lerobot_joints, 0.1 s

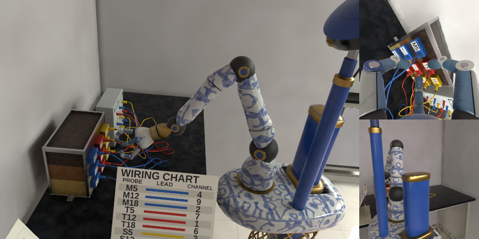R joints 38 20 30 127 10 -27 42, 630 -102 237, 88 -14 -45, 10 -88 46, 40, tips 0 -28 133, 24 14 132, -24 14 133. Torso joints 569. Base. Camera 595 962 990, -16 -85 -50, -99 15 7
{"j1.pos": 37.8, "j2.pos": 19.6, "j3.pos": 30.4, "j4.pos": 126.5, "j5.pos": 9.6, "j6.pos": -27.4, "j7.pos": 41.6, "grip.pos": 28, "thumb_x.pos": 0.0, "thumb_y.pos": -28.5, "thumb_z.pos": 132.6, "index_x.pos": 23.7, "index_y.pos": 14.1, "index_z.pos": 132.5, "middle_x.pos": -24.0, "middle_y.pos": 13.6, "middle_z.pos": 132.8, "t1.pos": 569.1, "forward.pos": 0.0, "left.pos": 0.0, "turn_left.pos": 0.0}

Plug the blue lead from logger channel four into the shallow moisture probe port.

{"j1.pos": 36.2, "j2.pos": 9.8, "j3.pos": 29.1, "j4.pos": 126.8, "j5.pos": 13.9, "j6.pos": -7.2, "j7.pos": 40.2, "grip.pos": 29, "thumb_x.pos": 0.0, "thumb_y.pos": -29.6, "thumb_z.pos": 132.4, "index_x.pos": 24.6, "index_y.pos": 14.9, "index_z.pos": 132.3, "middle_x.pos": -24.9, "middle_y.pos": 13.9, "middle_z.pos": 132.8, "t1.pos": 569.1, "forward.pos": 0.2, "left.pos": 0.0, "turn_left.pos": 0.0}
